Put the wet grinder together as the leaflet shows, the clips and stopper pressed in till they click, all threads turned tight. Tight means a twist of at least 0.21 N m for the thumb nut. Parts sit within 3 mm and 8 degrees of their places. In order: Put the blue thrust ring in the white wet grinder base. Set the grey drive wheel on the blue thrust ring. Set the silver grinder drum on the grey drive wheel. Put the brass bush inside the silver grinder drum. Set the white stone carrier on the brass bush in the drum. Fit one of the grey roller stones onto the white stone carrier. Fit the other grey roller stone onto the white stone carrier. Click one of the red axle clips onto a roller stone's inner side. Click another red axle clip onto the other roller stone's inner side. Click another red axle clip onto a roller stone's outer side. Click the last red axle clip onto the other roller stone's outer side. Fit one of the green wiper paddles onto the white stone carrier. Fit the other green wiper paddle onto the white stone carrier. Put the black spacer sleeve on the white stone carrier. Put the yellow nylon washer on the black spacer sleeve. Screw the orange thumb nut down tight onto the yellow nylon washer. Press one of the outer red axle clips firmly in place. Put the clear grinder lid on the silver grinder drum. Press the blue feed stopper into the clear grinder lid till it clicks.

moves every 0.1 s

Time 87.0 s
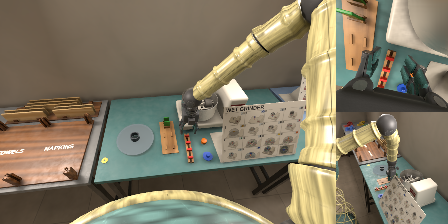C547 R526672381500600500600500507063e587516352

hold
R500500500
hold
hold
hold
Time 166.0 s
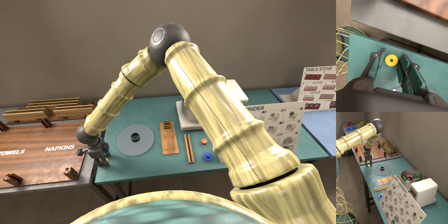C547 R413687343500600500486500599034e498546357

R501502499500500500486
hold
hold
hold
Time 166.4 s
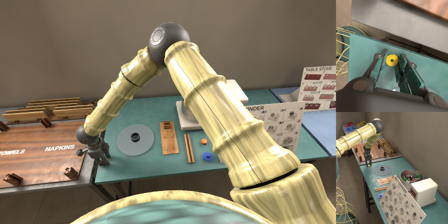C547 R414687343500600501486499599029e498545357

R502499501
R504492502
R513484507e519489505
R526476516
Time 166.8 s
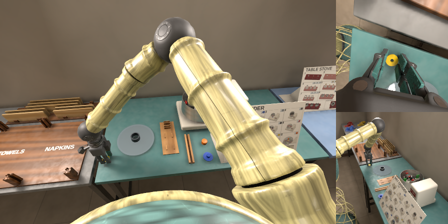C547 R418683345500600501486499599029e502542358

R539474524
R546474529e551477510
R549477530e556482510
R551478531e556482507
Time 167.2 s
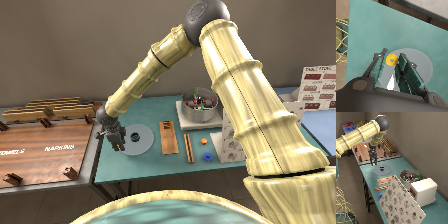C547 R437672357500600500486499599029e522533361

R552479531e556483504
R551479532e555485501
R551480531e555487499
R551480532e555488497
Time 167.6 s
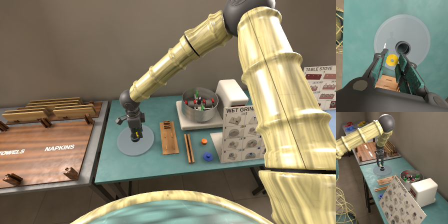C547 R459663370500600500486500599029e546526362

R551480531e554490495
R551480531e553492493
R551479532e552492490
R551480531e551494489
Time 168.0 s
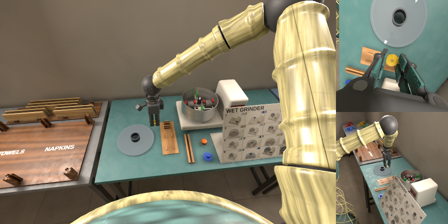C547 R479655382500600500486500599029e570522359

R551479531e549495487
R551479532e547496486
R551479531e544498485
R551479531e542499484
